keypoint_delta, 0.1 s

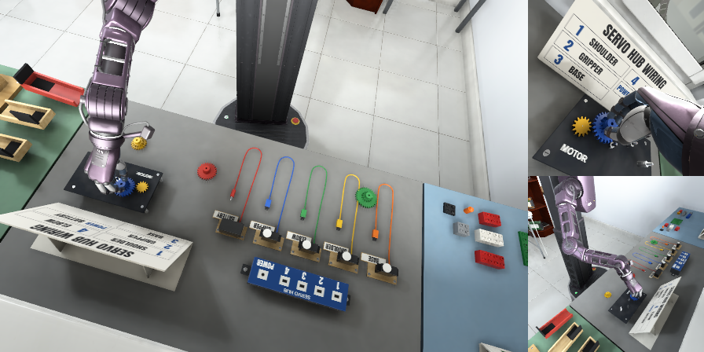R -288 624 257, 0 100 0, -34 0 -94, 11, tips 13 27 105, 21 50 105, 5 51 105, -8 34 51, -18 34 46. Base. Camera 705, 8 90 42, 100 -9 0

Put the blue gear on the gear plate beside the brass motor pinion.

R500505500496499489504499510t501505499i499497499m500497499r500500500l500500500 B500500500
